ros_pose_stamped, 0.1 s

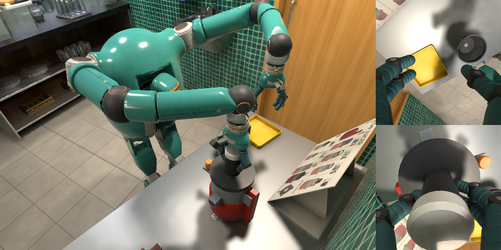R 550 -22 248, 0 1 -100, -98 19 0, 43, tips 0 -30 145, 12 30 146, -12 30 146. L 470 252 283, -1 0 -100, -58 -82 1, 65, tips 0 41 146, 12 -40 147, -12 -40 147. Base. Camera 827 -401 802, -60 46 -65, 64 76 -6
right_pose: {position: {x: 0.5502, y: -0.0215, z: 0.2484}, orientation: {x: -0.636, y: 0.772, z: 0.003, w: 0.003}}
right_gripper: {position: 0.0426}
right_thumb: {thumb_x: 0.0000, thumb_y: -0.0295, thumb_z: 0.1447}
right_index: {index_x: 0.0115, index_y: 0.0301, index_z: 0.1465}
right_middle: {middle_x: -0.0115, middle_y: 0.0304, middle_z: 0.1463}
left_pose: {position: {x: 0.4699, y: 0.2518, z: 0.2829}, orientation: {x: 0.953, y: -0.302, z: -0.004, w: 0.002}}
left_gripper: {position: 0.0648}
left_thumb: {thumb_x: 0.0000, thumb_y: 0.0415, thumb_z: 0.1455}
left_index: {index_x: 0.0115, index_y: -0.0404, index_z: 0.1466}
left_middle: {middle_x: -0.0115, middle_y: -0.0404, middle_z: 0.1466}
base: {forward: 0.0000, left: 0.0000, turn_left: 0.000}

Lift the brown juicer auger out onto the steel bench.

right_pose: {position: {x: 0.5509, y: -0.0235, z: 0.2492}, orientation: {x: -0.722, y: 0.692, z: -0.001, w: 0.002}}
right_gripper: {position: 0.0279}
right_thumb: {thumb_x: 0.0000, thumb_y: 0.0040, thumb_z: 0.1310}
right_index: {index_x: 0.0115, index_y: 0.0024, index_z: 0.1376}
right_middle: {middle_x: -0.0115, middle_y: 0.0027, middle_z: 0.1374}
left_pose: {position: {x: 0.4698, y: 0.2513, z: 0.2828}, orientation: {x: 0.953, y: -0.302, z: -0.004, w: 0.002}}
left_gripper: {position: 0.0649}
left_thumb: {thumb_x: 0.0000, thumb_y: 0.0413, thumb_z: 0.1455}
left_index: {index_x: 0.0115, index_y: -0.0409, index_z: 0.1469}
left_middle: {middle_x: -0.0115, middle_y: -0.0409, middle_z: 0.1469}
